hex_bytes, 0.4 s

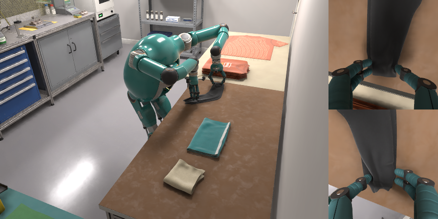R 170 882 1560, 3 99 -14, 27 -14 -95, 51, tips 0 -35 146, 12 33 146, -12 33 147. L 368 884 1773, 13 99 -4, -95 14 26, 50, tips 0 35 145, 12 -33 146, -12 -33 147. Base. Camera 1738, -1 53 85, 100 3 0

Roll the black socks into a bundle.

7F97AC7AA8008008009968008008008008008008008008007F585E7AE80080080099A800800800800800800800800800800800800
